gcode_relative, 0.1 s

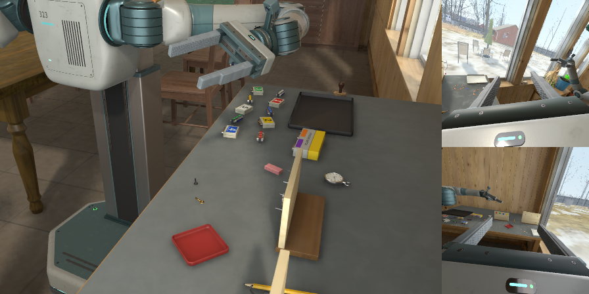R 595 -9 341, -17 98 -7, 99 17 0, 128. L 328 527 311, 90 -42 -9, -34 -84 43, 86. Camera 950 884 510, -81 -37 -46, -43 90 2

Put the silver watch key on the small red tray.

T2 G91 G1 X4.8 Y9.8 Z-5.1 A-0.2 B1.9 C3.3 S46.2
